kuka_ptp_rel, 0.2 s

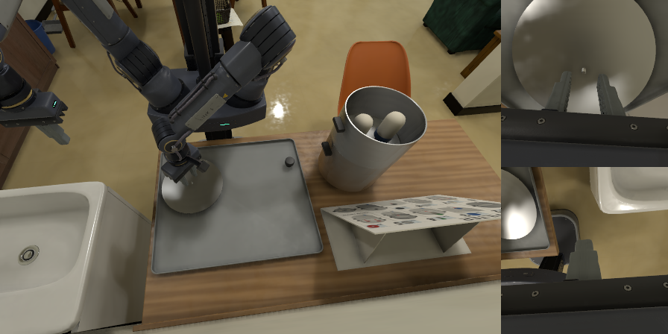R joints -40 7 -48 94 -15 79 -5, 399 -320 290, 0 0 -100, 0 -100 0, 0. L joints -20 56 25 94 -45 56 -61, 413 -68 64, 0 0 -100, 75 -66 0, 32. Torso joints 518. Base. Camera 784 89 735, -50 6 -86, 11 99 1

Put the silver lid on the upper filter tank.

R: GRIP(0.1)
L: PTP_REL {A1 0.03, A2 1.86, A3 -1.21, A4 0.21, A5 -1.28, A6 -2.16, A7 0.70}
